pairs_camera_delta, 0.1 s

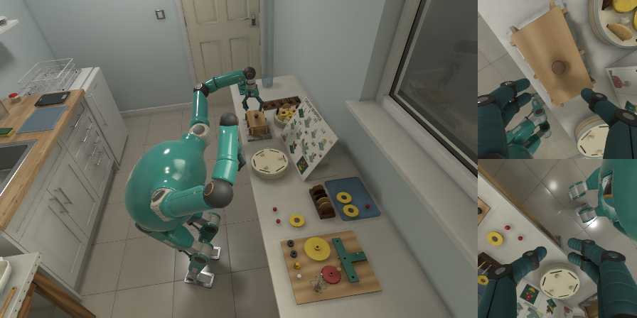R -23 31 1189, 6 73 68, -83 -34 44, 30, tips 0 -24 146, 12 23 147, -12 22 146. L 93 -317 1709, 14 74 65, 90 18 -39, 73, tips 0 43 145, 12 -47 146, -12 -46 146. Base. Camera 1110, -7 -73 -68

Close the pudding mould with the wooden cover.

R: position x=+0 y=+0 z=+0 grip=-1 index index_x=+0 index_y=+0 index_z=+0 middle middle_x=+0 middle_y=-1 middle_z=+0 | L: position x=-36 y=+10 z=-39 rotation rx=+1.6 ry=-1.9 rz=+1.9 grip=-3 thumb thumb_x=+0 thumb_y=+0 thumb_z=+0 index index_x=+0 index_y=+4 index_z=+0 middle middle_x=+0 middle_y=+2 middle_z=+0 | base forward=+0 left=+0 turn_left=+0.0
